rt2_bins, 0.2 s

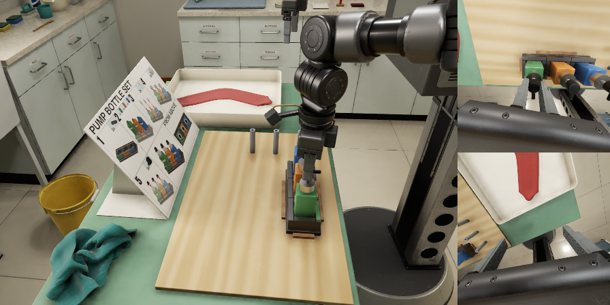R 419 -202 274, 0 0 -100, -31 -95 0, 110. L 440 397 172, 1 1 -100, -28 -96 -1, 21. Camera 577 1007 668, 4 -81 -59, -100 -3 -4

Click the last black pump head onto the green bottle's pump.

0 128 128 128 128 128 128 0 128 128 128 128 128 128 255
